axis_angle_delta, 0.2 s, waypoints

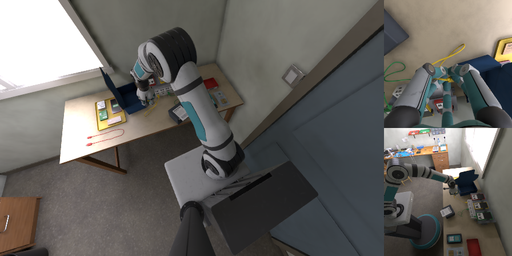R 640 174 994, 15 7 -99, 91 38 16, 15, tips 0 -12 145, 10 -4 144, 9 9 145, -15 16 145, -9 -2 144. Base. Camera 0 160 1692, 41 -21 -89, -44 -90 0

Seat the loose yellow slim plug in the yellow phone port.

position: 2.0 -2.5 0.1; rotation: 0.01 -0.19 -0.98 8.9; gripper: 0.0; thumb: 0.0 0.3 -0.1; index: -0.5 0.2 -0.3; middle: -0.5 -0.4 -0.3; ring: 0.5 -0.3 -0.2; little: 0.4 0.1 -0.3
base: 0.0 0.0 0.0
